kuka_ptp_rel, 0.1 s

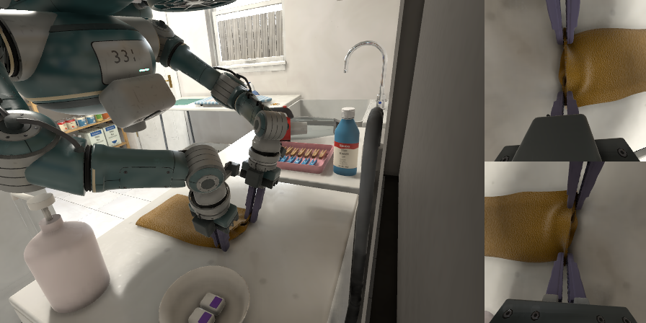R joints 55 19 -84 69 -97 68 -41, 317 -28 867, -19 31 -93, 98 -4 -22, 6. L joints 50 16 -67 63 66 -86 -51, 330 83 868, -23 -12 -97, -97 4 23, 6. Torso joints 663. Camera 600 -380 1238, -47 79 -39, 87 48 -10

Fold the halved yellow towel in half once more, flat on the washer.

R: PTP_REL {A1 -0.08, A2 0.26, A3 -0.10, A4 0.47, A5 -0.40, A6 -0.36, A7 0.51}
R: GRIP(6.9)
L: GRIP(4.6)
